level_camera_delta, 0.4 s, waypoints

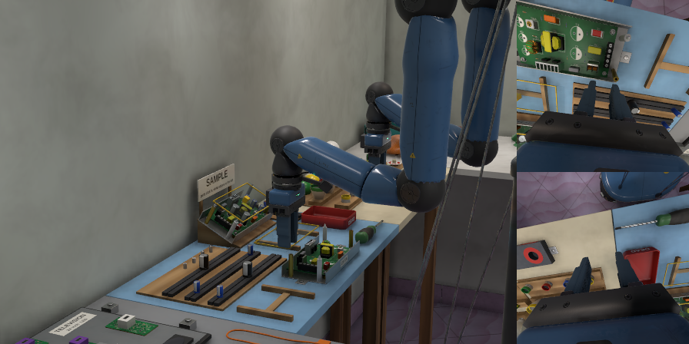R 323 531 2061, 0 100 0, -42 0 -91, 45. L 61 570 1648, 1 100 0, -43 1 -90, 27. Base. Camera 650, 0 24 97, 100 1 0

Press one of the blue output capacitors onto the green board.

R500500500 L404499388499500501500 B500500500
